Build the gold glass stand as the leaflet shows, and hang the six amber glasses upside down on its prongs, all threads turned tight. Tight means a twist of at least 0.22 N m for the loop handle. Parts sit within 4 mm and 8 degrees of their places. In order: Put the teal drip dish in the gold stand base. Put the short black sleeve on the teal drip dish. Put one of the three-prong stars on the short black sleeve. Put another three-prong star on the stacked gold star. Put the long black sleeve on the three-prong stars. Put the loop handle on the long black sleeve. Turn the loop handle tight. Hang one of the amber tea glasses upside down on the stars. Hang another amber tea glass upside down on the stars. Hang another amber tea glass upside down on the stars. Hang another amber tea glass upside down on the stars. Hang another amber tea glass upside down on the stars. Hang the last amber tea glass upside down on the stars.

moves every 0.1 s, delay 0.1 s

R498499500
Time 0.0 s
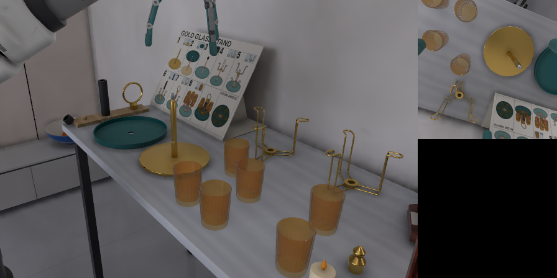C524 R491535466500600500453500588175t500404700i583548700m417548700e499478376

B500500503
B501501512
R499499501 B501503525
B502505538
B502506549
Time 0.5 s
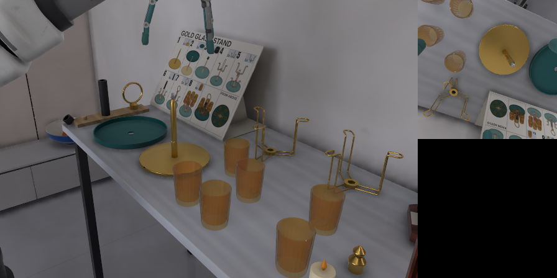C524 R488535471499600500449499586175t500404700i583548700m417548700e500478380

B503507559
B503508568
B503509574
B503509578
B503509580
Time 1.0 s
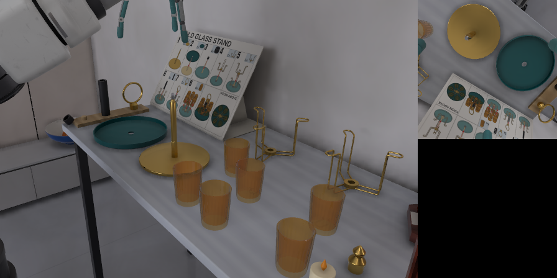C524 R467535499500600500431500572175t500404700i583548700m417548700e500478412

B504509580
B504509577
B503509572
B502508566
B502507557
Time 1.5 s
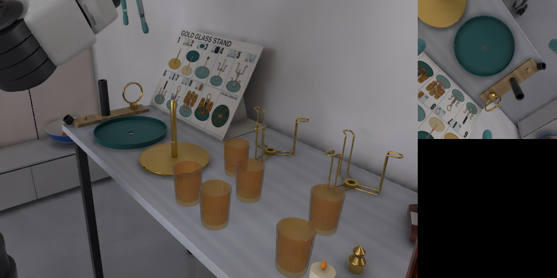C524 R434535525500600500413500550175t500404700i583548700m417548700e490478450

B503505547
B502504536
B501502524
hold
hold
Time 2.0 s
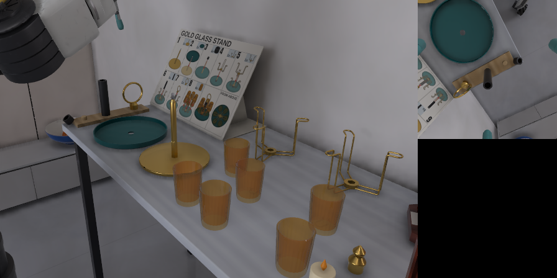C524 R416535533500600500407500538175t500404700i583548700m417548700e481478469

hold
hold
hold
hold
R498500500
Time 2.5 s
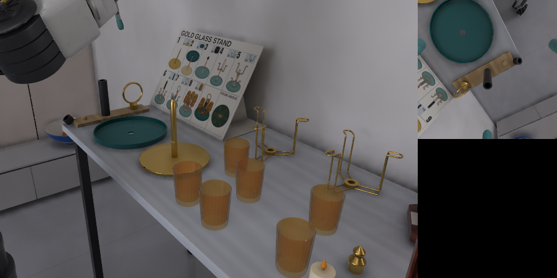C524 R417535533500600500407500538175t500404700i583548700m417548700e481478469

Re501500500
Re501497499
R499500499e501493498
Re501491498
Re501489498
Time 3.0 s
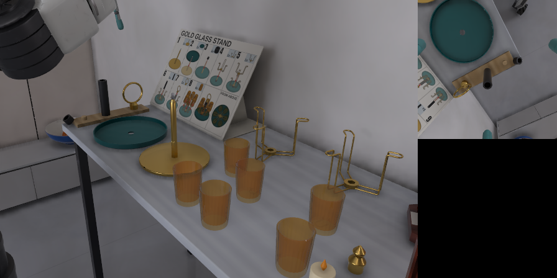C524 R417535533500600500407500538175t500404700i583548700m417548700e480476469

Re501488498
Re501487497
R498499499e501487498
Re501488498
Re501490498
